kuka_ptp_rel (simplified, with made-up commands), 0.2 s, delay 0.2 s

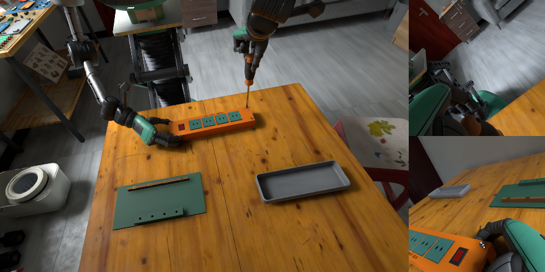R joints 15 13 -27 86 69 -41 4, 467 48 704, -20 81 -55, 97 24 0, 68, tips 15 6 124, 23 90 125, 6 88 125, -10 43 56, -22 42 51. L joints 112 51 -118 83 121 -109 -152, 434 316 896, -6 -3 -100, 100 0 -6, 24, tips 14 -27 124, 23 -65 125, 6 -67 126, -10 -43 56, -21 -38 54. Torso joints 218. Base. Camera 961 143 1237, -64 0 -77, 13 99 -10

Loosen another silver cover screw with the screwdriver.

R: GRIP(53.5)
L: PTP_REL {A1 -0.67, A2 2.70, A3 1.10, A4 -0.52, A5 3.56, A6 2.62, A7 8.02}
L: GRIP(9.4)
